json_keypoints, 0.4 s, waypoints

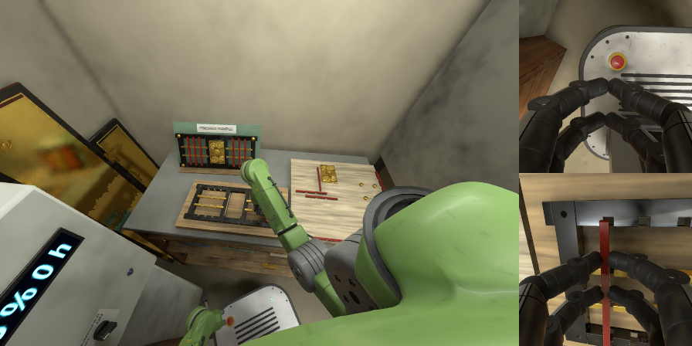R 418 -196 820, -12 -17 -98, 47 86 -20, 1, tips 18 -9 145, 18 9 146, -18 8 145, -18 -9 145. L 158 157 492, 0 0 -100, 0 -100 0, 0, tips 18 8 146, 18 -4 146, -18 -6 146, -18 7 146. Base. Head -22 50. Camera 102 -29 1501, 59 -24 -77, -38 -92 0
{"right": {"points": [431.8, -176.1, 937.0, 412.6, -205.2, 821.7, 422.5, -186.9, 817.4], "thumb": [18.4, -8.6, 145.2], "index": [18.4, 8.6, 145.7], "middle": [-18.4, 8.4, 145.4], "ring": [-18.4, -8.9, 145.2]}, "left": {"points": [158.4, 157.2, 611.9, 158.2, 147.3, 491.9, 158.2, 167.3, 491.9], "thumb": [18.4, 8.5, 146.0], "index": [18.4, -4.4, 146.3], "middle": [-18.4, -6.4, 146.0], "ring": [-18.4, 6.7, 146.0]}, "base": [0.0, 0.0, 0.000], "head": [-0.391, 0.879]}

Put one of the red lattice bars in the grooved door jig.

{"right": {"points": [431.1, -173.1, 934.7, 415.2, -201.5, 818.7, 424.5, -184.1, 815.0], "thumb": [18.4, 16.7, 129.5], "index": [18.4, -28.6, 119.5], "middle": [-18.4, -27.9, 120.7], "ring": [-18.4, 27.0, 121.3]}, "left": {"points": [158.5, 157.1, 612.0, 158.4, 147.1, 492.0, 158.4, 167.1, 492.0], "thumb": [18.4, 5.7, 144.6], "index": [18.4, -0.7, 144.8], "middle": [-18.4, -2.8, 144.5], "ring": [-18.4, 3.4, 144.1]}}
